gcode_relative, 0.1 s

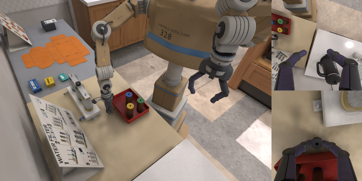R 421 -222 33, 0 0 -100, -49 -87 0, 24, tips 0 -19 145, 0 21 146. L 406 238 463, 0 0 -100, 0 100 0, 54, tips 0 35 146, 0 -35 147. Base. Camera 871 255 888, -58 -37 -72, -56 82 4

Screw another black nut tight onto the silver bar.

T1 G91 G1 X0.1 Y-0.4 Z4.4 A0.0 B0.0 C0.0 S8.8
T2 G91 G1 X0.0 Y0.0 Z0.0 A0.0 B0.0 C0.0 S53.7
